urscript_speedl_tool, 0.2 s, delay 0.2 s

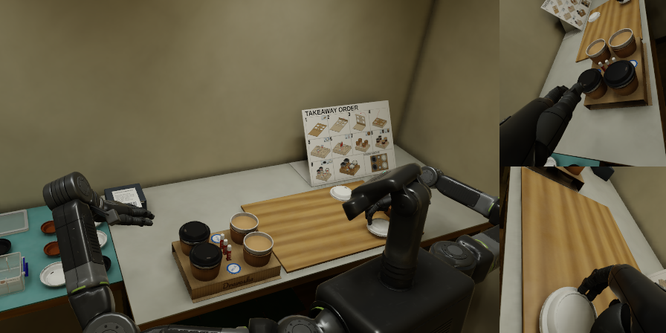R 513 888 1167, 0 100 0, -97 0 23, 64, tips 15 7 124, 24 87 125, 6 86 125, -10 41 62, -22 40 56. L -258 712 799, 0 100 0, -53 0 -85, 30, tips 56 -104 75, 26 -143 96, 4 -153 102, -18 -145 97, -40 -123 85. Base. Camera 933, 4 51 86, 100 -7 0

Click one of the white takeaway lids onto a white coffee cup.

speedl(in_tool([0.003, 0.001, -0.003, 0.00, 0.00, 0.00]), a=5) # right
rq_move(124) # right
set_thumb([0.000, 0.000, 0.000]) # right
set_index([0.000, 0.000, 0.000]) # right
set_middle([0.000, 0.000, 0.000]) # right
set_ring([0.000, 0.000, 0.000]) # right
set_little([0.000, 0.000, 0.000]) # right
speedl(in_tool([0.000, 0.000, 0.000, 0.00, 0.00, 0.00]), a=5) # left
rq_move(177) # left
set_thumb([0.000, 0.000, 0.000]) # left
set_index([0.000, 0.000, 0.000]) # left
set_middle([0.000, 0.000, 0.000]) # left
set_ring([0.000, 0.000, 0.000]) # left
set_little([0.000, 0.000, 0.000]) # left
set_base([0.000, 0.000, 0.00])
